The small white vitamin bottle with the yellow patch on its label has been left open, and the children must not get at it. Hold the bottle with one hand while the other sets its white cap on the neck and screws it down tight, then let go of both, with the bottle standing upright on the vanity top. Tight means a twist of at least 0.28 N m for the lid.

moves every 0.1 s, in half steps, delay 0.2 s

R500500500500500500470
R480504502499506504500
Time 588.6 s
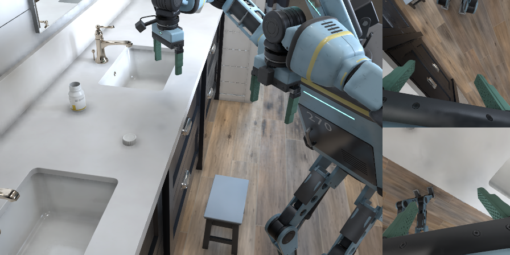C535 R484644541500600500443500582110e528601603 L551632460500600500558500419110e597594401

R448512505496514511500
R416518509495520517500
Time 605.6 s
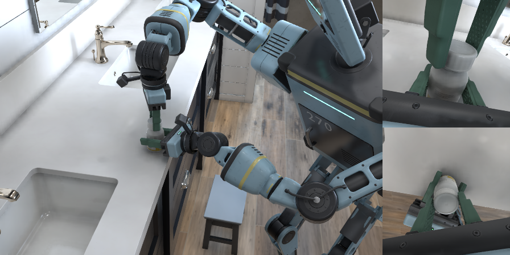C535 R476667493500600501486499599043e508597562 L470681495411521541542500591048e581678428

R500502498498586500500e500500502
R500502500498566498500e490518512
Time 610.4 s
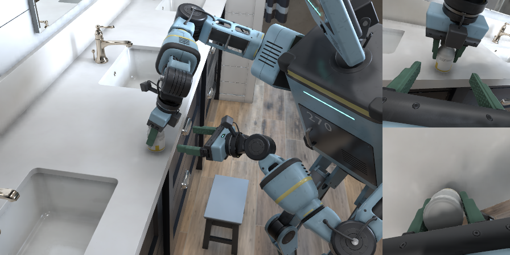C535 R475680494468594512536500593050e500616562 L499672481411521541542500591090e597687406

Re493544504
Re494544501 Le498502500
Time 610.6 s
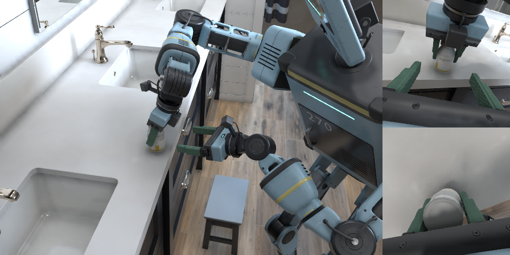C535 R475680494468594512536500593050e499621563 L499672481411521541542500591090e598687406

Re495542497
R491490506500502500500
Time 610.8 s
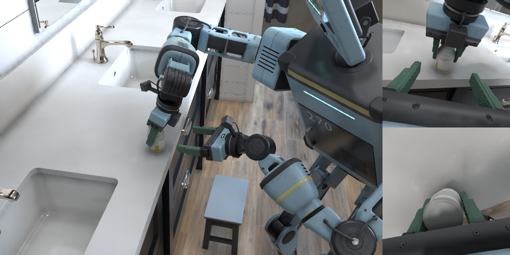C535 R475680494468594512536500593050e498626563 L499672481411521541542500591090e598687406

R475472519500506500500
R456460536500510500500e509464523 Le500500500
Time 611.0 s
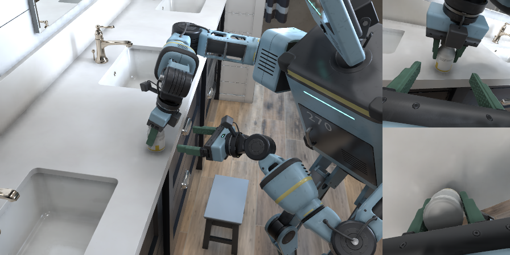C535 R475680494468594512536500593050e498631563 L499672481411521541542500591090e598687406

R433466552500514500500e510468529
R419478564500516500500
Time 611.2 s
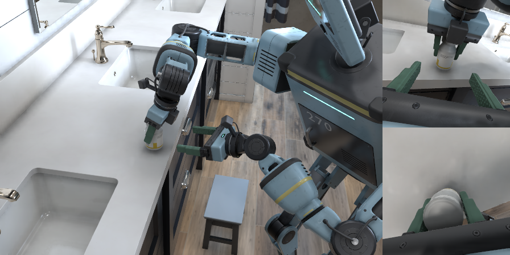C535 R473677495468594513538500592050e498630565 L499672481411521541542500591090e597687406

R412492569500516500500
R410498569500514502500
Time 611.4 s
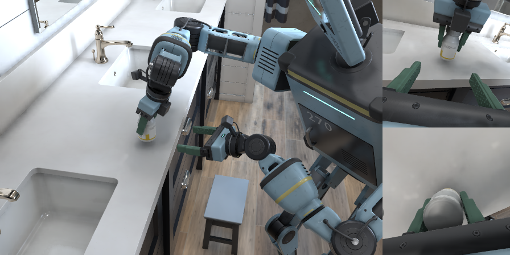C535 R466673501469594515543500590050e499626568 L499672481411521541542500591090e598687406

R412498567500514502500
R412498567500514502500e502508508
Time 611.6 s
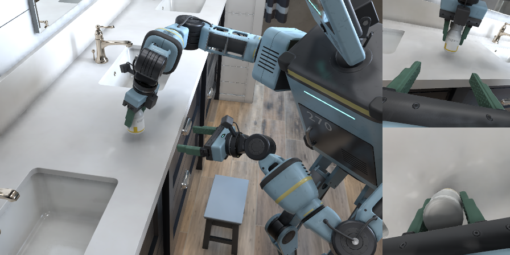C535 R456672508471594516548500588050e500626571 L499672481411521541542500591090e598687406

R410500569500516502500e498512498
R410502569500516500500
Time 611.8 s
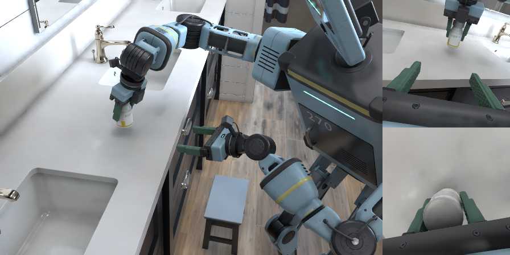C535 R447672516471594518553500585050e500626573 L499672481411521541542500591090e598687406

R412498567500514500500
R415500564500514502500
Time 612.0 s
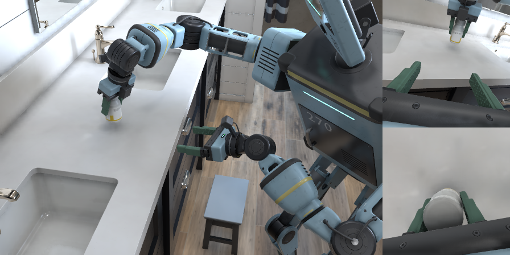C535 R437672524472594520558500582050e500628573 L499672481411521541542500591090e597688406

R422502557500514502500
R429504551500512502500
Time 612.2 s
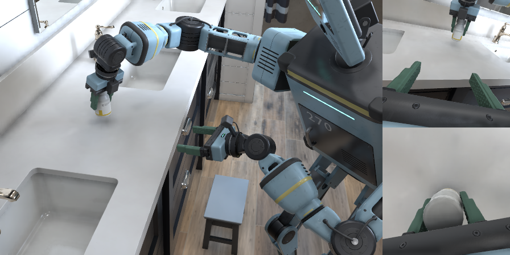C535 R428672531474594521562500578050e499627570 L499672481411521541542500591090e597687406

R443512540500508502500
R457520529
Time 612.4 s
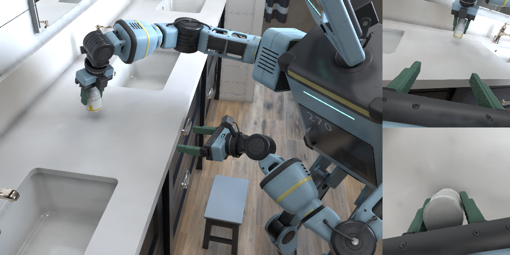C535 R421672536475594522566500576050e498627565 L499672481411521541542500591090e597687406

R464524524500502502500
R473530518502502500500
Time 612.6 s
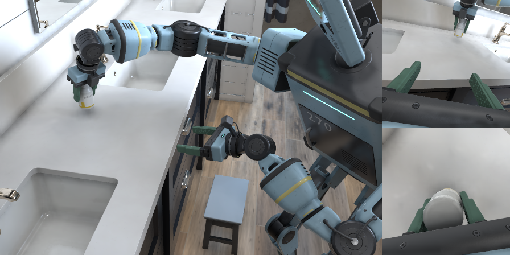C535 R414673542476594523569500573050e497628559 L499672481411521541542500591090e597687406

R484530513
R489516506500500502500
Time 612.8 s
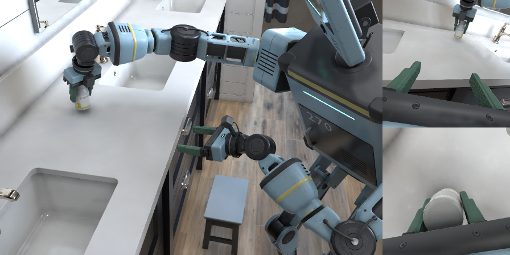C535 R409676546476594523570500572050e497630553 L499672481411521541542500591090e597687406

hold
R498502500
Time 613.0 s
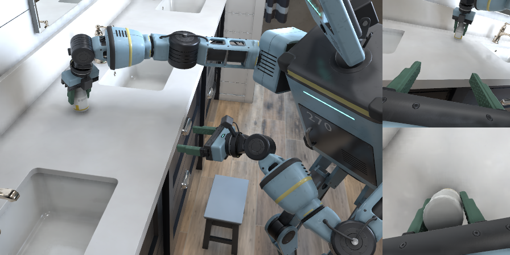C535 R407679548476594524570499571050e496632547 L499672481411521541542500591090e597687406

hold
hold
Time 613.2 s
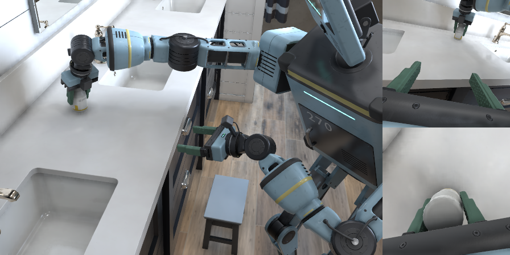C535 R406679548475594524570500571050e496632545 L499672481411521541542500591090e597687406

R498502500500500500526
hold
hold
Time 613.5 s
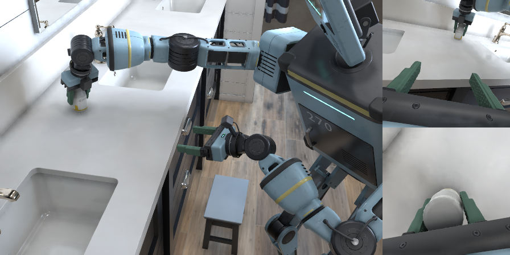C535 R406679548475594524570500571050e496632545 L499672481411521541542500591090e597687406

hold
hold
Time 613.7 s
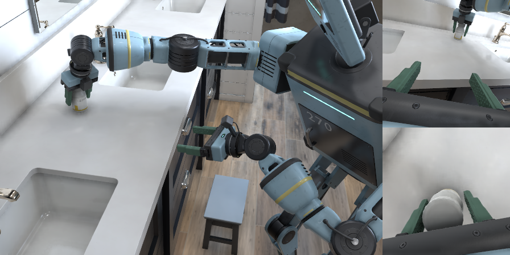C535 R406679548475594524570500571071e496633543 L499672481411521541542500591090e597687406

hold
hold
R505474493
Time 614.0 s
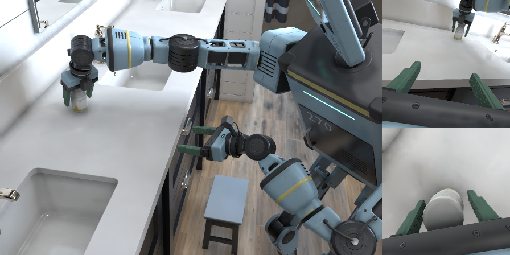C535 R406679548475594524570500571076e496633544 L499672481411521541542500591090e597687406

R511444485
R521422481
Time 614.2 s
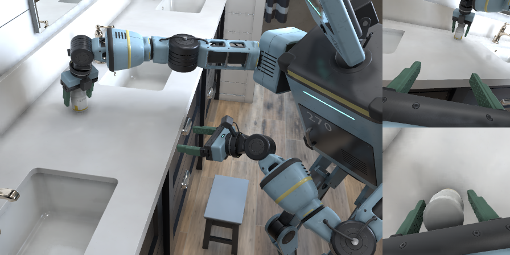C535 R406679548475594524570500571076e496633544 L499672481411521541542500591090e597687406

R531416483
R542422485
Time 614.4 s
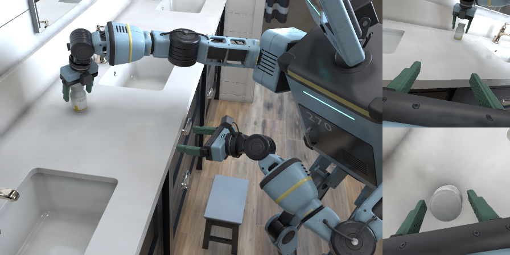C535 R408672546475594524570500571076e497629546 L499672481411521541542500591090e597687406

R551432492
R555440497e513480565
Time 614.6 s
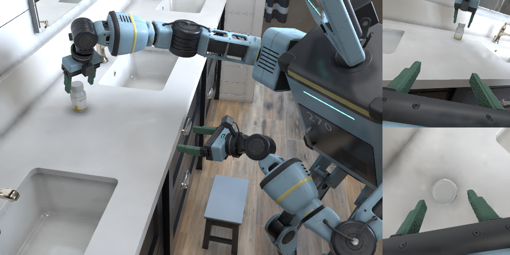C535 R410665544475594524570500571076e497624553 L499672481411521541542500591090e597687406

R551450498
R538464496
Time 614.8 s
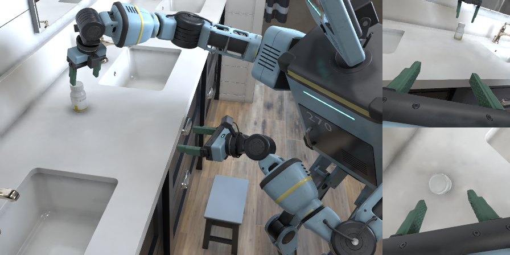C535 R417656543475594524570500571076e499620561 L499672481411521541542500591090e597687406

R520482498
hold
